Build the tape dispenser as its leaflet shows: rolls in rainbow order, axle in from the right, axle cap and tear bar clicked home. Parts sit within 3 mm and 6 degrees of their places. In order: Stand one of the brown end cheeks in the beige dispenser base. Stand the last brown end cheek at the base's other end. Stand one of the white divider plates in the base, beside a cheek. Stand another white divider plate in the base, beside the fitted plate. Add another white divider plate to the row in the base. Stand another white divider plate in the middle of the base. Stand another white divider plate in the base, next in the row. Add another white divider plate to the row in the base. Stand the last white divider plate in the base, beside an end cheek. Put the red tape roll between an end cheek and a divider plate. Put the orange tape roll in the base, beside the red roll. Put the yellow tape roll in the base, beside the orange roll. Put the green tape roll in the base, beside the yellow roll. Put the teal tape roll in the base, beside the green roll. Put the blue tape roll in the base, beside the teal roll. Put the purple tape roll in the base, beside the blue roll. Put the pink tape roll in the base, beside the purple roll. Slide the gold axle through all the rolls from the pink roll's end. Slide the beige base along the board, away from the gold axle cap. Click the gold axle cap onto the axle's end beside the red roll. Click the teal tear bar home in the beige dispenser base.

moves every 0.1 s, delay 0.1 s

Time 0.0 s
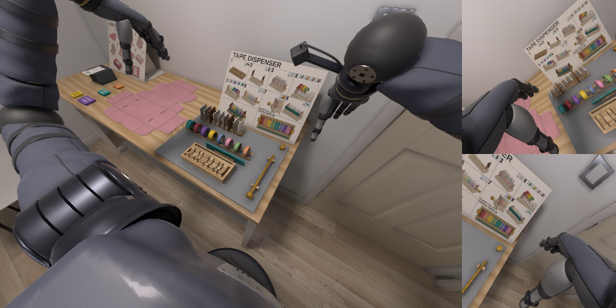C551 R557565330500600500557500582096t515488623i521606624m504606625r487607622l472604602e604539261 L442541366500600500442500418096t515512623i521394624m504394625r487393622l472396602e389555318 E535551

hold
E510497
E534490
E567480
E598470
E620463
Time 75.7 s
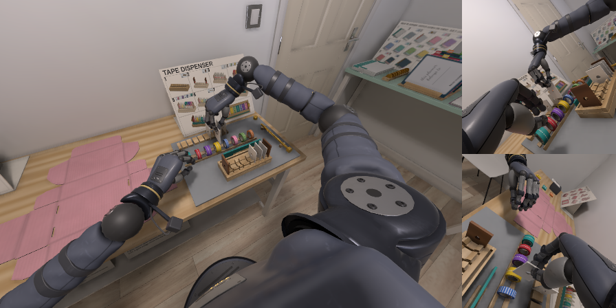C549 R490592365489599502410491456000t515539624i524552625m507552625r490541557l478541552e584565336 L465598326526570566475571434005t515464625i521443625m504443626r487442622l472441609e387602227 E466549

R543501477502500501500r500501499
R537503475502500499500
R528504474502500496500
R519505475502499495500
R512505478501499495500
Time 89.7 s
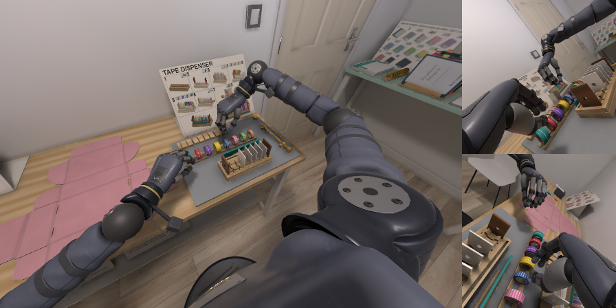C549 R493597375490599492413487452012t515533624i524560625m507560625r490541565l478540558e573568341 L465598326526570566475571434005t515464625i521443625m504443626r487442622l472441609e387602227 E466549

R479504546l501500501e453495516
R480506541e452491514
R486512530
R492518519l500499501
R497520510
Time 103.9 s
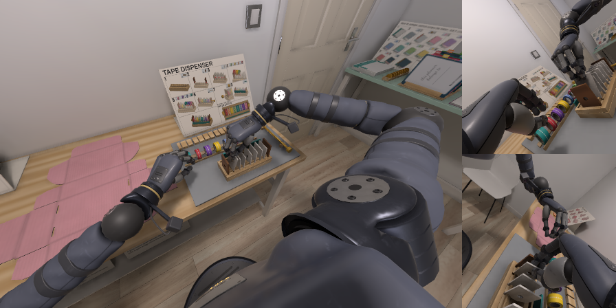C549 R501598338474596492415474455000t514540624i523552625m506553625r490543556l478542551e603557321 L465597326526570566475571434005t515464625i521443625m504443626r487442622l472441609e387602227 E466549

R498495502499502497500
R496490503498504495500
R497492503499503496500
hold
hold
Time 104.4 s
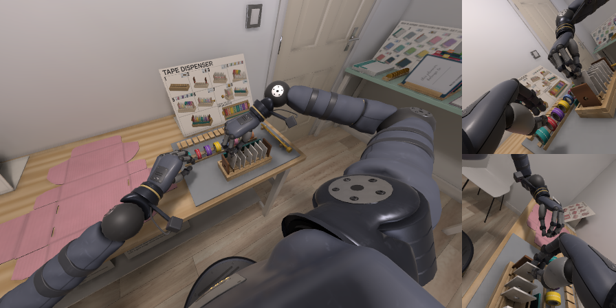C549 R500595339479597492412478458000t514540624i523552625m506553625r490543556l478542551e602558323 L465597326526570566475571434005t515464625i521443625m504443626r487442622l472441609e388602227 E466549

hold
R500500499500501500500
R500501498
R500502498500501499500
R500503499
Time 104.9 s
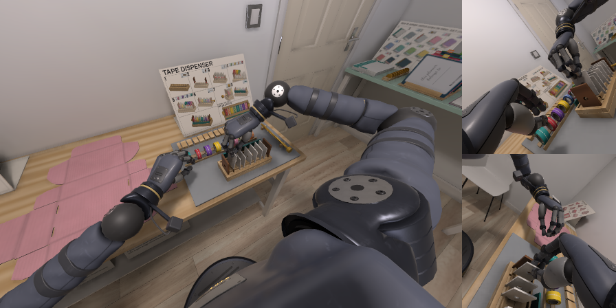C549 R500596338480598492411478460000t514540624i523552625m506553625r490543556l478542551e602558323 L465597326526570566475571434005t515464625i521443625m504443626r487442622l472441609e387602227 E466549

R500504499
R499504499
R499504499
R500504499501500501500
R501503499502500501500
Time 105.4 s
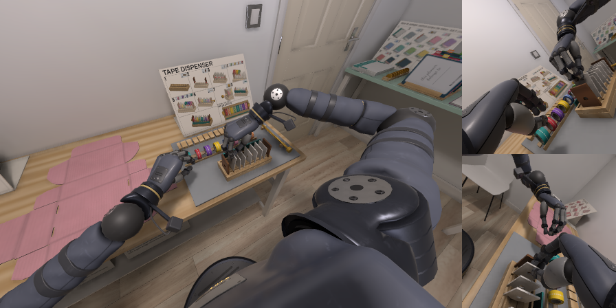C549 R500598338479598493411478460000t514540624i523552625m506553625r490543556l478542551e602558322 L465597326526570566475571434005t515464625i521443625m504443626r487442622l472441609e387602227 E466549

R502502499502500501500
R502502499502501501500
R502504498502501501500
R500504497502500500500
R498502496502500497500
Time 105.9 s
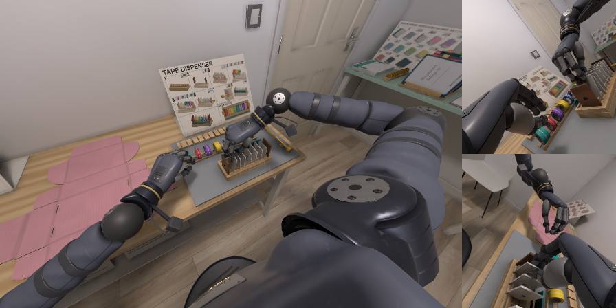C549 R501600337478597496411478460000t514540624i523552625m506553625r490543556l478542551e604556321 L465597326526570566475571434005t515464625i521443625m504443626r487442622l472441609e387602227 E466549

R497500496502500495500
R495500498500500493500
R494501500498500493500
R495502503497500494500
R497503504495499496500
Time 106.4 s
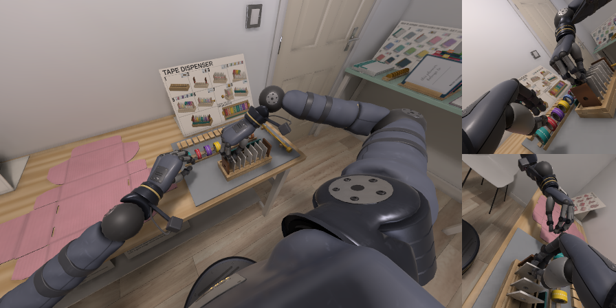C549 R499601336488599496409488459000t514540624i523552625m506553625r490543556l478542551e600560324 L465597326526570566475571434005t515464625i521443625m504443626r487442622l472441609e387602227 E466549

R498502503496499498500
hold
hold
Ri499493497m500494498
Rt501507498i500497499m500497499
Rt500499500i500501500m499500500
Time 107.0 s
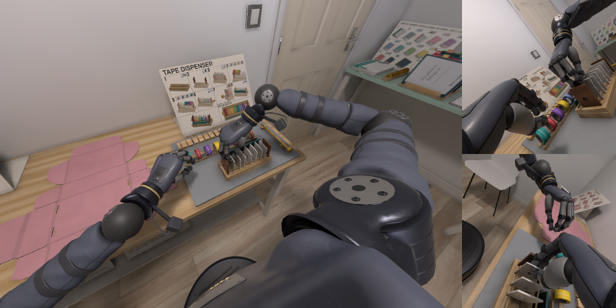C549 R498601337491599492409489459000t514540624i523552625m506553625r490543556l478542551e597563327 L465597326526570566475571434005t515464625i521443625m504443626r487442622l472441609e387602227 E466549

Rt500498500i499502500m500502500
Rt500498500
Ri500501500
Rm500501500
hold
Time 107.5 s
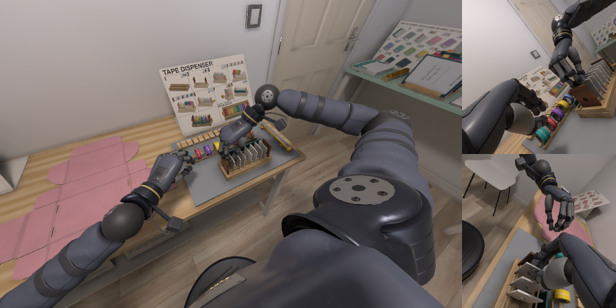C549 R498601337491599492409489459003t514537624i523554625m506555625r490543556l478542551e597563327 L465597326526570566475571434005t515464625i521443625m504443626r487442622l472441609e387602227 E466549

Rm500502500
hold
hold
hold
R500498500t500501500m499502501 L500497500
